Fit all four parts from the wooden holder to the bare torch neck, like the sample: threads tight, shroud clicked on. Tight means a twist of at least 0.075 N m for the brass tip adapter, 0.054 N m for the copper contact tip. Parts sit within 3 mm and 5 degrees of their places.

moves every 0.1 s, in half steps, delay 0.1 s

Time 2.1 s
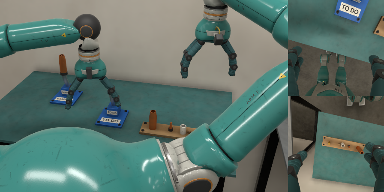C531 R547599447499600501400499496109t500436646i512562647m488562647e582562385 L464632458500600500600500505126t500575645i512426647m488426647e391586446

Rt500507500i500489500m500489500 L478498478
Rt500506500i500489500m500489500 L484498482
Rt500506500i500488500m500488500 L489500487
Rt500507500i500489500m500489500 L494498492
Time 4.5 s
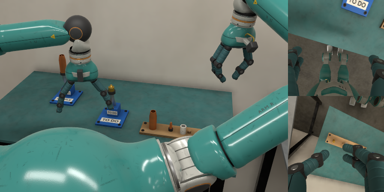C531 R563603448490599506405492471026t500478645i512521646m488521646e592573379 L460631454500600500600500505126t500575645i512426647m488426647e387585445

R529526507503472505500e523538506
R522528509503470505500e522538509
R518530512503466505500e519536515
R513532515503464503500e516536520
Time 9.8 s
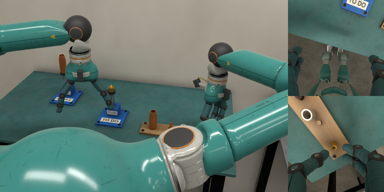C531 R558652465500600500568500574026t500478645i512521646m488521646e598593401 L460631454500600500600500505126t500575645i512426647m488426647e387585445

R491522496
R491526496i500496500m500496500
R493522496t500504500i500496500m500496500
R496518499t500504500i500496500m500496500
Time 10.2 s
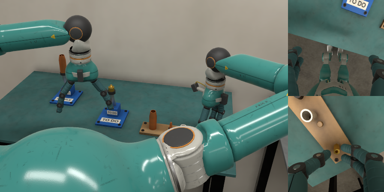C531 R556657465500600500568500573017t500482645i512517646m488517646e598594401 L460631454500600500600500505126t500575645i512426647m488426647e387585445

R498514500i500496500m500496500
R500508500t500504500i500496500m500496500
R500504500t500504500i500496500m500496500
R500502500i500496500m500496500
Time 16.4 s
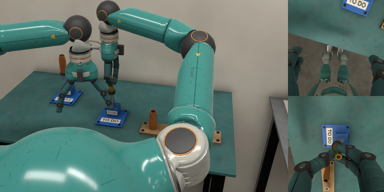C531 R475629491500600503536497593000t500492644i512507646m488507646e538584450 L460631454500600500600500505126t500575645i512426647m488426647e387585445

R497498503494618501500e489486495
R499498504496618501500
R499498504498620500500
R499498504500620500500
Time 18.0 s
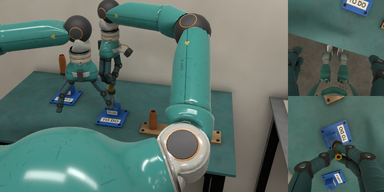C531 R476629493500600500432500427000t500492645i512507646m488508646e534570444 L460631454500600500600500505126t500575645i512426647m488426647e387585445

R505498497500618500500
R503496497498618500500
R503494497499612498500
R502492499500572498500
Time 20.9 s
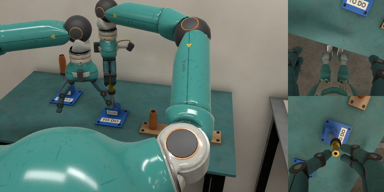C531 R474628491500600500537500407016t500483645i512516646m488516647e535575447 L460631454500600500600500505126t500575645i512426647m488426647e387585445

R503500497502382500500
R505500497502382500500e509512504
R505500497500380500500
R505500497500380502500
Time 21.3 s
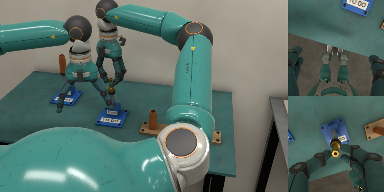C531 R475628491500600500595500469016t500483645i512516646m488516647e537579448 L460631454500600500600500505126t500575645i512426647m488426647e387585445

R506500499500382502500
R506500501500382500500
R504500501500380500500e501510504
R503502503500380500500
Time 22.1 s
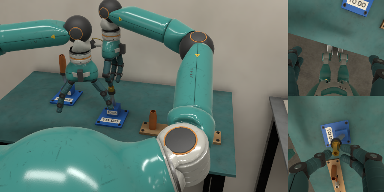C531 R477628492500600500512500599016t500483645i512516646m488516647e538586451 L460631454500600500600500505126t500575645i512426647m488426647e387585445

R499500504500430500500
R500500502500474500500
R500498500
hold
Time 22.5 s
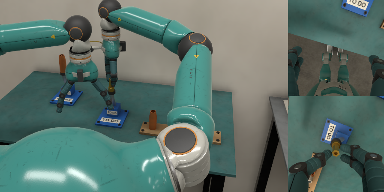C531 R477628492500600500481500598016t500483645i512516646m488516647e538586451 L460631454500600500600500505126t500575645i512426647m488426647e387585445

hold
hold
R500500500500504500500t500505500i500496500m500495500
R500502500500506500500
R500502500500506500500t500505500i500495500m500495500
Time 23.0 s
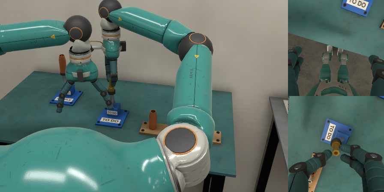C531 R477628492500600500482500598013t500485645i512515646m488514647e538586451 L460631454500600500600500505126t500575645i512426647m488426647e387585445

R500500500500506500500t500505500i500495500m500495500
R500500500500508500500t500499500i500498500m500495500
R500500500500510500500t500499500i500501500m500495500
R500500498500518500500m500495500
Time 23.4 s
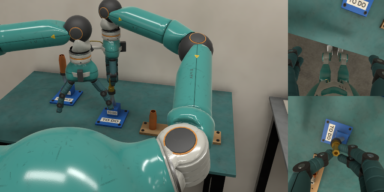C531 R477628492500600500488500599007t500487646i512513647m488509647e538586451 L460631454500600500600500505126t500575645i512426647m488426647e387585445

R500500498500532500500t500508497i500494498m500496498
R499500498500566500500t500514494i500489496m500493496
R499500496500596500500t500516493i500487495m500493495
R497498495500612500500m500494496e499480494
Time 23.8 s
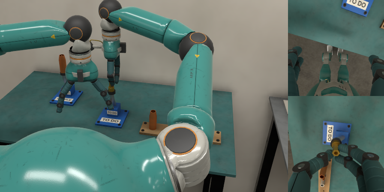C531 R477628491500600500524500597001t500489645i512512647m488502644e539585451 L460631454500600500600500505126t500575645i512426647m488426647e387585445

R497498497499614498500t500515493i500487495m500496498
R497498497500616500500
R496498499500616500500
R498498500500616500500i500486494
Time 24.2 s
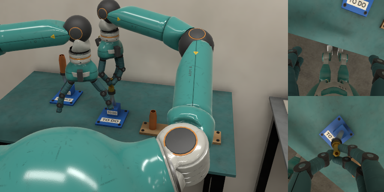C531 R476628490500600500588500547000t500490645i512512647m488500643e538582450 L460631454500600500600500505126t500575645i512426647m488426647e387585445

R498498501499616498500e494480490
R498498501499616498500
R498498501500616498500
R500498502500614500500
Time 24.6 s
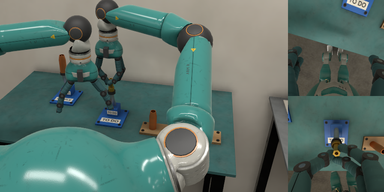C531 R475628491500600500594500465000t500490645i512512647m488499643e536578448 L460631454500600500600500505126t500575645i512426647m488426647e387585445

R499498504500616500500
R499498504500616500500e489480493
R501498502498616500500
R501498502498616500500
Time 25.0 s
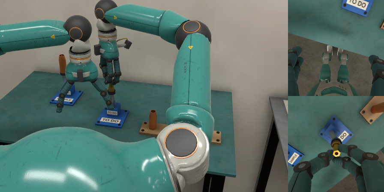C531 R474628492500600500535500406000t500490645i512512647m488499643e535575447 L460631454500600500600500505126t500575645i512426647m488426647e387585445

R503498503499614498500
R503498503500614498500e490478489
R504498501500616498500
R504498501500616500500
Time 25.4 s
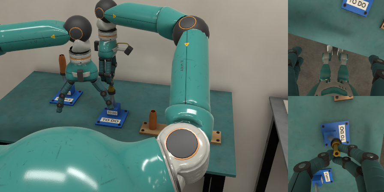C531 R474628493500600500453500412000t500490645i512512647m488499643e533571445 L460631454500600500600500505126t500575645i512426647m488426647e387585445

R504498501498614500500
R504498499498614500500
R504498499500616500500e491476486
R505498497500616500500
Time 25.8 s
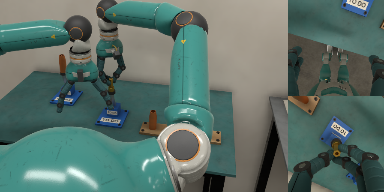C531 R476629493500600500403500477000t500490645i512512647m488499643e531568443 L460632454500600500600500505126t500575645i512426647m488426647e387585445

R503496497500606500500
R500498498500568500500
hold
R498496500500504500500
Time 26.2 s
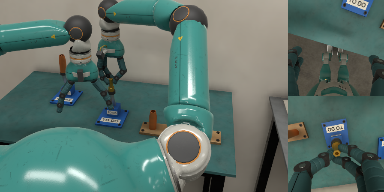C531 R476629493500600500407500538000t500491645i512512647m488499643e530565441 L460631454500600500600500505126t500575645i512426647m488426647e387585445

hold
Rt500510495i500489495
R498498500500494500500t500503499i500496499m500499500
R498498501500488500500t500499500i500501500m500501500
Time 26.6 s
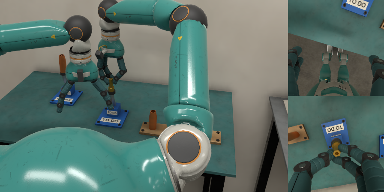C531 R476629493500600500407500537000t500490645i512512647m488499643e530565442 L460631454500600500600500505126t500575645i512426647m488426647e387585445

R498498501500474500500t500498500i500502500m500502500
R496498501500456500500t500497500i500503500m500504500
R496500499500426500500t500497499i500504499m500505500
R496500499500400500500t500496499m500511502
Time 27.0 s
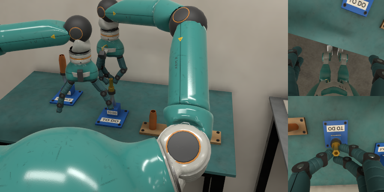C531 R476628493500600500400500504006t500486646i512515647m488502643e531567443 L460631454500600500600500505126t500575645i512426647m488426647e387585445

R496500499500388500500t500496500i500501500m500511503
R494502499500386500500t500498500m500510503e504514507
R495502497500384502500m500506502
R495500495500384502500m500504501
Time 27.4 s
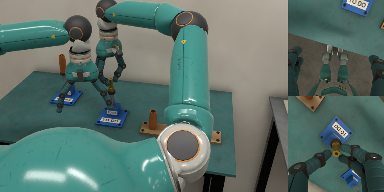C531 R474628493500600500430500429015t500483645i512516647m488514646e532571445 L460631454500600500600500505126t500575645i512426647m488426647e387585445

R499500496502386500500m500502501
R499500496502386500500
R499500494500384500500
R501500494500384500500e507512506
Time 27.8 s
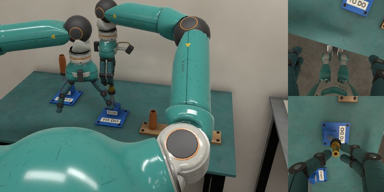C531 R474628492500600500507500400016t500483645i512516647m488516647e534575447 L460631454500600500600500505126t500575645i512426647m488426647e387585445

R501500494500386500500
R501500496500386500500
R503502497500384502500
R505500497500384502500
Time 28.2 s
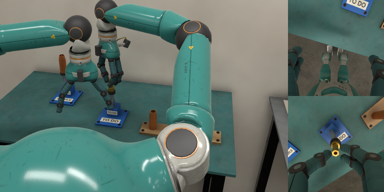C531 R475628491500600500580500440016t500483645i512516647m488516647e536578448 L460631454500600500600500505126t500575645i512426647m488426647e387585445

R507500498501386502500e512510503
R506500499502386500500
R506500501502386500500
R504500501500384500500
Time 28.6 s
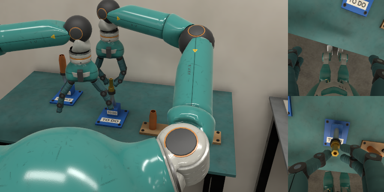C531 R476628491500600500598500519016t500483645i512516647m488516647e538581449 L460631454500600500600500505126t500575645i512426647m488426647e387585445

R506500501500384500500
R503502503500384500500
R503500505500386500500e499510504
R501500504500386500500
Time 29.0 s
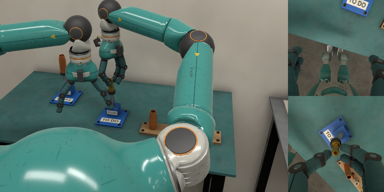C531 R477628491500600500550500587016t500483645i512516647m488516647e539584450 L460631454500600500600500505126t500575645i512426647m488426647e387585445

R501500504500384502500
R501502506500384502500
R501500506500386500500
R499500506502394500500e495504503
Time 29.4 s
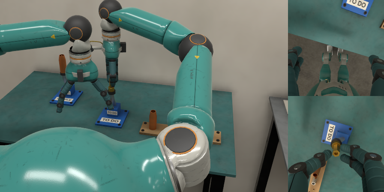C531 R477628492500600500468500595016t500483645i512516647m488516647e538588452 L460631454500600500600500505126t500575645i512426647m488426647e387585445

R500500502500432500500
R500500500500474500500
hold
hold
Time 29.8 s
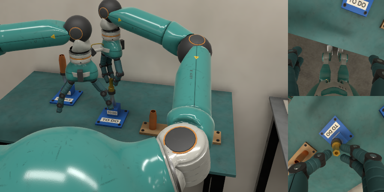C531 R477628493500600500441500581016t500483645i512516647m488516647e538588452 L460631454500600500600500505126t500575645i512426647m488426647e387585445

R500500500500504500500t500503501i500495500m500496500
R500500500500506500500t500504501m500495500
R500500500500508500500t500504500i500495500m500495500
R500498500500508500500t500506500m500495500
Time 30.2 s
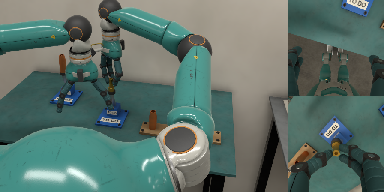C531 R477628493500600500444500583009t500486646i512513647m488512647e538588452 L460631454500600500600500505126t500575645i512426647m488426647e387585445

R500498500500506500500t500506500i500500499m500495500
R500500500500508500500t500501500m500495500
R500500498500518500500m500495500
R500500498500534500500t500507497i500493498m500497498
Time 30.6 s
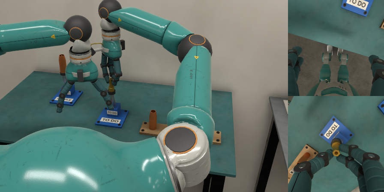C531 R477628493500600500451500587005t500488646i512514647m488506647e538587452 L460631454500600500600500505126t500575645i512426647m488426647e387585445

R500500498500566500500t500514494i500488496m500493496
R501500496500596500500t500516493i500487496m500493496
R499498496500612500500t500509496i500493498m500498499
R499498496500616500500t500510496i500491497m500499500e501482494
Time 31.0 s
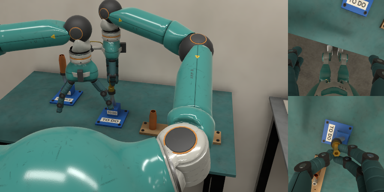C531 R477628491500600500512500599000t500491645i512512647m488501644e539586451 L460631454500600500600500505126t500575645i512426647m488426647e387585445

R499498498500616500500t500511495i500489496m500499499
R497498497500616500500t500513493i500488495m500497498
R496498499499616498500t500515493i500487495m500496498
R496498499499616498500t500515492m500496498e494482492
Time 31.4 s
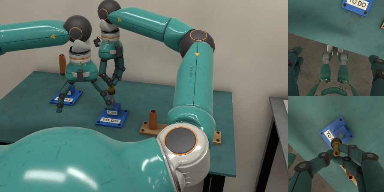C531 R476628491500600500583500557000t500491645i512512647m488500643e538583450 L460631454500600500600500505126t500575645i512426647m488426647e387585445

R496498499500616500500
R498498501500616500500
R498498501500616500500
R498498501500616498500e492478492
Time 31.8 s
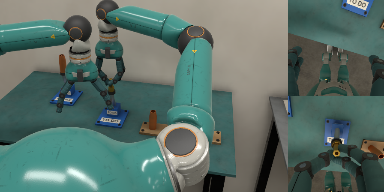C531 R475629491500600500597500475000t500491645i512512647m488500643e537580449 L460631454500600500600500505126t500575645i512426647m488426647e387585445

R500498502500616500500
R499498504498618500500
R501498504498616500500
R501498502499616498500e490480491
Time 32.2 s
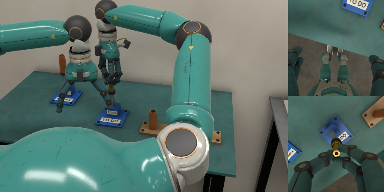C531 R474629492500600500545500411000t500491645i512511647m488499643e535577448 L460631454500600500600500505126t500575645i512426647m488426647e387585445

R501498502500616498500
R503498503500616500500
R503498503500616500500
R504498501498616500500
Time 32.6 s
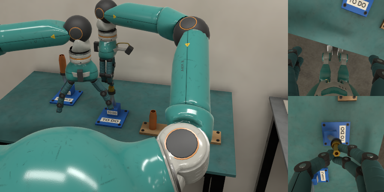C531 R474629493500600500462500408000t500491645i512512647m488499643e533573446 L460631454500600500600500505126t500575645i512426647m488426647e387585445

R504498501498616500500e491478487
R504498499500614500500
R504498499500616498500
R504498499498616500500t500514493i500486494
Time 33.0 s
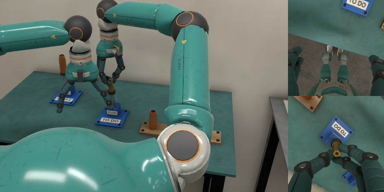C531 R475629493500600500405500468000t500491645i512512647m488499643e532569444 L460631454500600500600500505126t500575645i512426647m488426647e387585445

R503498497498616500500
R503498497500608500500
R500498498500568500500
hold
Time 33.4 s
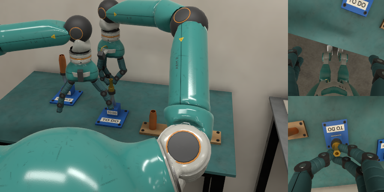C531 R476629493500600500407500538000t500491645i512512647m488499643e531566442 L460631454500600500600500505126t500575645i512426647m488426647e387585445

R498498500500504500500
hold
hold
R498498500500494500500t500511495i500489496m500498499
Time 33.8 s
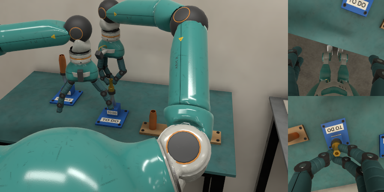C531 R476629493500600500408500540000t500491645i512512647m488499643e531566442 L460631454500600500600500505126t500575645i512426647m488426647e387585445

R498498500500488500500t500504499i500496499m500499500
R496498499500474500500t500499500i500501500m500501500
R496498501500456500500t500498500i500502500m500502500
R494498501500424500500t500497499i500503499m500504500e501508504
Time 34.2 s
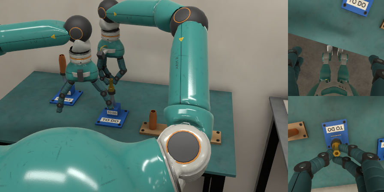C531 R476629493500600500402500522001t500488646i512513647m488500643e531567443 L460631454500600500600500505126t500575645i512426647m488426647e387585445

R494500499502396500500t500497499i500504499m500505500
R494500499502384500500t500496499i500504500m500511502
R496502499500382500500t500496499i500501500m500511503
R497500497500382500500t500497500m500510503
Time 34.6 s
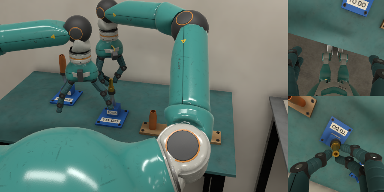C531 R475629493500600500417500444012t500484645i512517647m488509644e532570445 L460631454500600500600500505126t500575645i512426647m488426647e387585445

R497500497500382500500t500499500m500506502
R497500495500382500500m500504501e504514507
R499500496502382500500
R499500494502382500500
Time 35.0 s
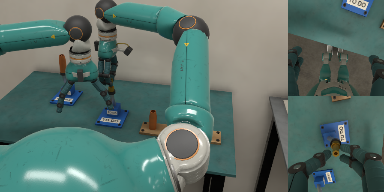C531 R474628492500600500489500401016t500482645i512516646m488515646e534574447 L460631454500600500600500505126t500575645i512426647m488426647e387585445

R501500494500382500500
R501502494500382500500
R503500495500382502500e509512504
R505500497500382500500
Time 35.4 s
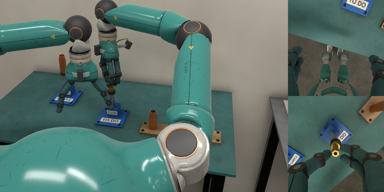C531 R475629491500600500569500428016t500482645i512516646m488516646e536577448 L460632454500600500600500505126t500575645i512426647m488426647e387585445

R505500497500382500500
R505500497500382500500
R506500499500382502500
R506500501500382502500e507512504
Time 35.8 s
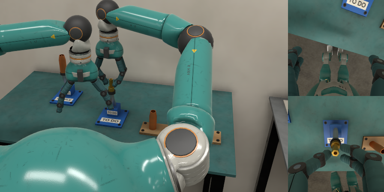C531 R476628490500600500600500506016t500482645i512516646m488516646e538581449 L460631454500600500600500505126t500575645i512426647m488426647e387585445

R506502501502382500500
R503502503502382500500
R503502503500390500500
R501500502500430500500
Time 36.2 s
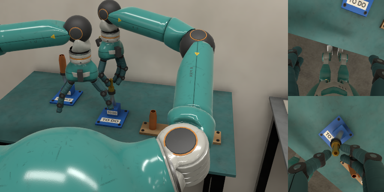C531 R477629491500600500561500579016t500482645i512516646m488516646e539584450 L460631454500600500600500505126t500575645i512426647m488426647e387585445

R500500500500474500500
hold
R500500500500500500500
hold
Rt500503500i500496500m500497500
R500498500500504500500t500504500i500495500m500496500
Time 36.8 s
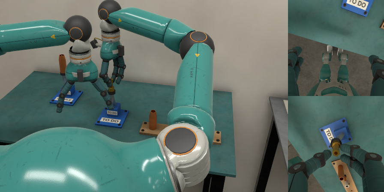C531 R477629491500600500551500586015t500483645i512515646m488515646e539585451 L460631454500600500600500505126t500575645i512426647m488426647e387585445

R500498500500506500500
R500500500500506500500t500504500i500495500m500496500
R498500500500506500500t500504501i500500499m500496501
R498500500500508500500t500499501m500496501
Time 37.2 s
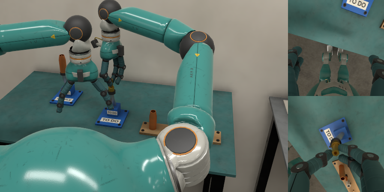C531 R477628491500600500555500583007t500487645i512512647m488511646e539585451 L460631454500600500600500505126t500575645i512426647m488426647e387585445

R500500500500510500500i500501499m500495500
R500500500500518500500t500501499
R498500500500532500500t500511496i500493498m500494497
R497500497500566500500t500520491i500487495m500489494e497484495
